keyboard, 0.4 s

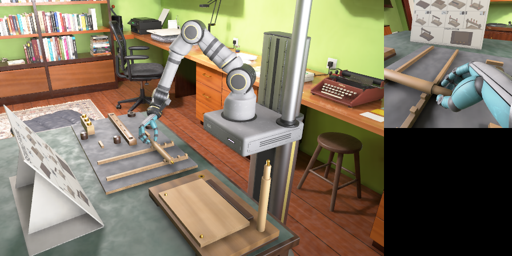R -162 579 1141, 34 72 -60, -87 0 -49, 18, tips 13 27 103, 20 57 105, 5 57 104. Base. Camera 620, 0 42 91, 100 0 0

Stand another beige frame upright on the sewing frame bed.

> z5 thumb 0 2 0 index 0 0 1 middle 0 -2 0
